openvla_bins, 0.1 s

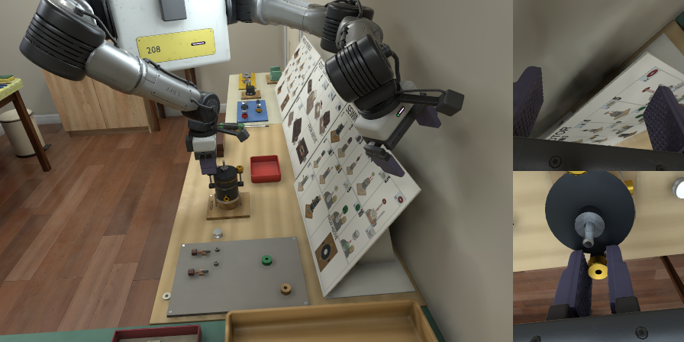R -127 -11 929, 5 85 53, 8 53 -85, 18. L 256 -45 582, 64 58 51, -62 78 -10, 94. Base. Camera 1415, -5 -85 -53

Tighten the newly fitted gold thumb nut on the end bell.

128 128 128 130 164 151 0 128 128 128 128 128 128 255 128 128 128
